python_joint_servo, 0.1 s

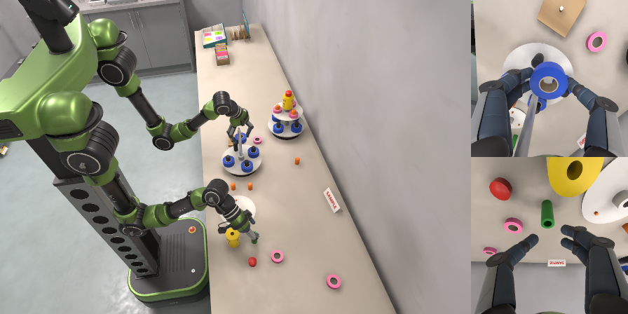R joints 6 -7 127 -28 -83 -109, 499 -296 97, 41 12 -91, -28 96 1, 35, tips 0 -26 146, 12 26 147, -12 25 147. L joints -11 8 121 -17 -92 -159, 521 169 133, 0 0 -100, 96 28 0, 48, tips 0 33 145, 12 -32 147, -12 -33 147. Torso joints 646. Base. Camera 439 -803 1044, 3 68 -73, 99 -13 -7
right.servo_j([0.111, -0.120, 2.218, -0.488, -1.449, -1.908])
right.gripper.move(0.035)
right.move_thumb(0.000, -0.026, 0.146)
right.move_index(0.012, 0.026, 0.147)
right.move_middle(-0.012, 0.025, 0.147)
left.servo_j([-0.191, 0.136, 2.117, -0.298, -1.609, -2.783])
left.gripper.move(0.048)
left.move_thumb(0.000, 0.033, 0.145)
left.move_index(0.012, -0.032, 0.147)
left.move_middle(-0.012, -0.033, 0.147)
torso.move(0.646)
base.move(0.000, 0.000, 0.000)

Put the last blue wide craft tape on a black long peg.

right.move_middle(-0.012, 0.026, 0.147)
left.servo_j([-0.185, 0.067, 2.181, -0.287, -1.605, -2.782])
left.gripper.move(0.033)
left.move_thumb(0.000, 0.023, 0.143)
left.move_index(0.012, -0.024, 0.145)
left.move_middle(-0.012, -0.023, 0.146)
